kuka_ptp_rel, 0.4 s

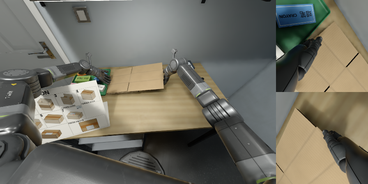R joints 61 5 -52 51 54 -65 107, 642 31 126, 9 85 -53, 45 -51 -74, 29, tips 52 105 76, 27 144 97, 4 153 102, -18 145 97, -40 123 85. L joints 72 54 -99 60 137 -37 72, 598 339 104, 36 -89 -27, -33 -40 86, 29, tips 55 -104 74, 27 -144 97, 4 -153 102, -18 -145 97, -40 -123 85. Torso joints 379. Base. Head 14 52. Camera 66 19 645, 60 15 -79, 24 -97 0

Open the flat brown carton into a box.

R: PTP_REL {A1 -4.49, A2 3.48, A3 7.74, A4 1.76, A5 9.39, A6 2.70, A7 -5.72}
R: GRIP(34.9)
R: SET_thumb({thumb_x 6.2, thumb_y -2.0, thumb_z -1.3})
L: PTP_REL {A1 0.29, A2 -0.95, A3 -0.16, A4 -0.58, A5 -0.48, A6 -0.82, A7 0.16}
L: GRIP(28.4)
L: SET_middle({middle_x 0.0, middle_y -1.1, middle_z -0.4})
SET_base({forward -0.1, left 0.1, turn_left 0.06})
